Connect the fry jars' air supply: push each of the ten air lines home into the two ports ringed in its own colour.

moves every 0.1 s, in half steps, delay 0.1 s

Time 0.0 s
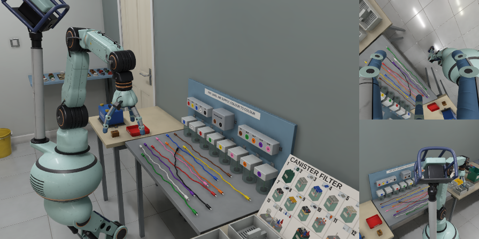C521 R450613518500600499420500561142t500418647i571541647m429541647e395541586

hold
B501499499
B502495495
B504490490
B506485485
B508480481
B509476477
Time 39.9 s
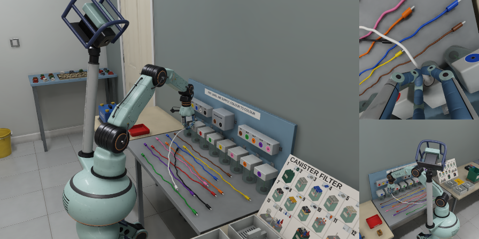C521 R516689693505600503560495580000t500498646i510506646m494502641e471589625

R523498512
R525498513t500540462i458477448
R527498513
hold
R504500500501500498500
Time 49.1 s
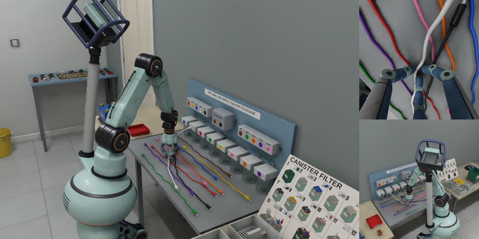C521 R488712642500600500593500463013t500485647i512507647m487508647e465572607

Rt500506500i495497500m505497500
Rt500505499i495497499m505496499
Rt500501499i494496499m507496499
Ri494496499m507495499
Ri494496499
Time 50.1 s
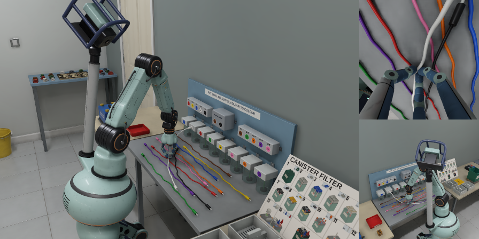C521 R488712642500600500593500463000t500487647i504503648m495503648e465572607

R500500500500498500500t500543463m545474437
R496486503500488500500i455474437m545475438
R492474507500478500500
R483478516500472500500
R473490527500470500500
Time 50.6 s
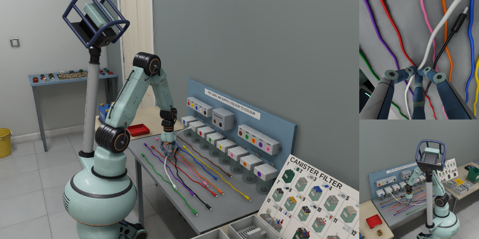C521 R486708644500600500597500477000t500487647i504503648m495502647e462570606

R469496531500468500500
R469500531500468500500
R476508526500472500500
R485516517502478501500
R491512509502486501500
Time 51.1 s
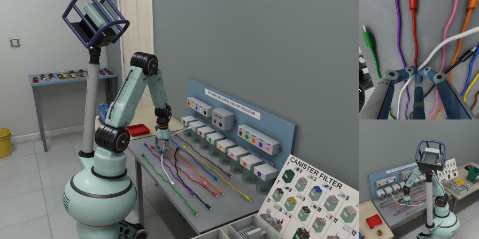C521 R479709651500600500600500504000t500487647i504503648m495502647e460571610

hold
R500500500
hold
hold
hold
Rt500538469i458476446m542477447
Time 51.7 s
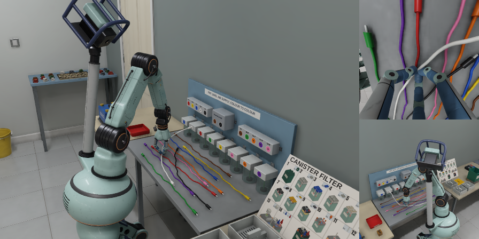C521 R478709651500600500600500506000t500487647i504503648m495502647e460572611

Rt500520485i476486475m524488476
Rt500495497i507504496m493505496
Rt500485500i520511500m481512500
Rt500483502i523512501m478513501
Rm485509502
Rt500497501i506504501m494503501
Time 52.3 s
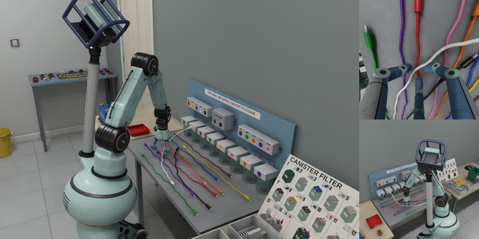C521 R478709651500600500600500506040t500471647i524514646m476514646e460572611

Rt500501500i500500501m500500501
hold
Ri499499500
hold
hold
R500496500
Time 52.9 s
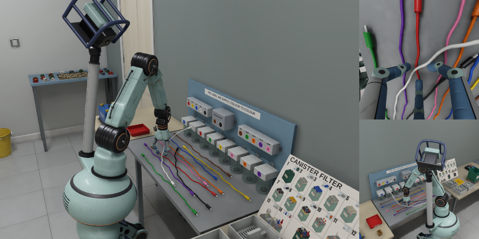C521 R478709651500600500600500506040t500472647i524514647m476514647e460572611

R500486500
R500480500
R500478500
R500478500
R500480500
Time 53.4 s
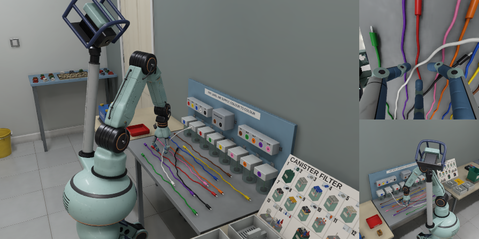C521 R478704651500600500600500506040t500472647i524514647m476514647e458569607

R500486500
R500494500
R500498500
hold
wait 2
R502484492
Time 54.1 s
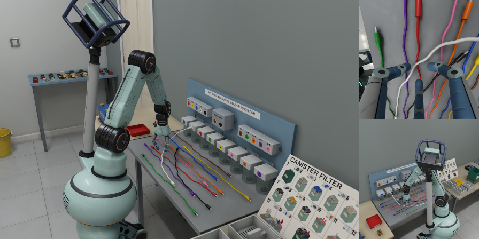C521 R478702651500600500600500506040t500472647i524514647m476514647e457568606

R505472478500502500500
R510474449500508500500
R514484422497514501500
R522492408496520503500
R528496404496524503500
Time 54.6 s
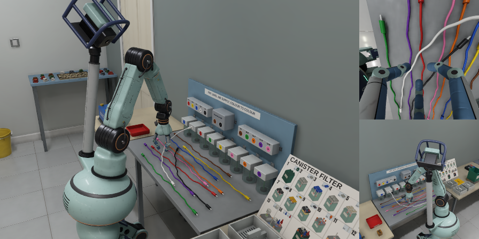C521 R481697641500600500600500500040t500472647i524514647m476514647e455563597

R535498408497526501500
R543498410497526501500
R545498411496526503500
R540500411495526502500
R530500410495524502500
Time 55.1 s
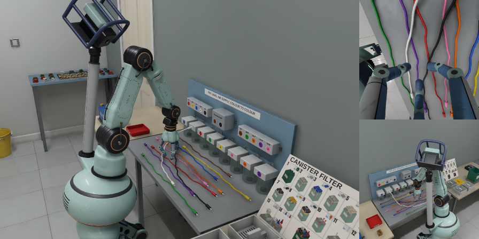C521 R492697613497600498597503474040t500472647i524514647m476514647e456560586

R515498403496524503500
R500500402497524501500
R492504404497524501500
R490522417497522501500
R491540433496516503500
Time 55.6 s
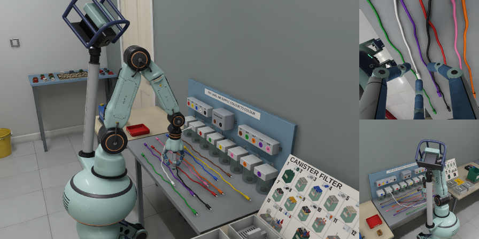C521 R494697589495600498589504455040t500472647i524514647m476514647e455559579

R495544462497508501500
R498538486
R499520497
hold
R500500500
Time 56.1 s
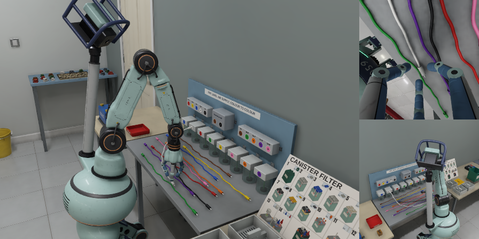C521 R493706580494600497585504448040t500472647i524514647m476514647e464562579

hold
hold
R501482507
R504464520
R509466549500494500500
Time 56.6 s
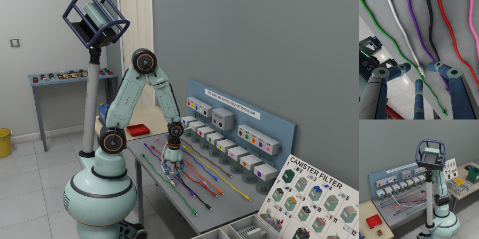C521 R493702581494600497585503448040t500472647i524514647m476514647e460561579

R516474580500490500500
R517486596501488498500
R513494603502486496500
R504496607504484497500
R494496606504486497500
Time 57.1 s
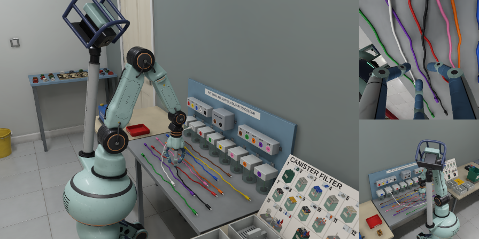C521 R496698607497600496591502459040t500472647i524514647m476514647e459561586

R486496603504486497500
R485496602504484497500
R487496606504484497500
R492498606504486500500
R498506602504488500500
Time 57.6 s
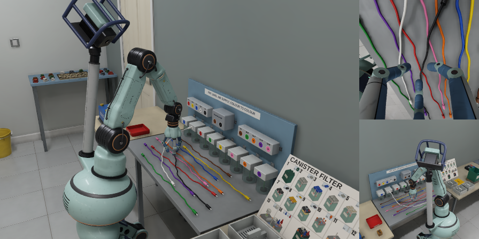C521 R493697636499600498596500472040t500472647i524514647m476514647e459565597

R496518597503488499500
R477538569
R458550535
R453538517503500499500
R462516510
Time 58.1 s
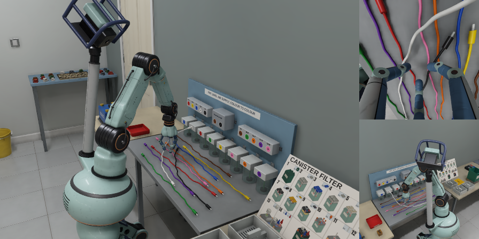C521 R486705652500600499597500477040t500472647i524514647m476514647e462571608

R477504506
hold
hold
hold
hold
R498500499500506500500t500504499i494497498m506497498
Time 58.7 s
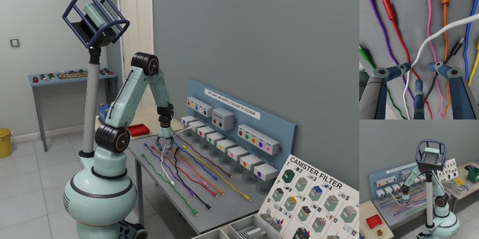C521 R482706653500600500597500477040t500472647i524514647m476514647e461571609

R494502499500516500500t500518492i477487488m523487488
R490504502500524500500t500505499i494496498m507496498
R488504501500526500500t500517493i480489489m520488489
R488504501500526500500t500494504i510506506m490506506
R491504500500526500500i510506506
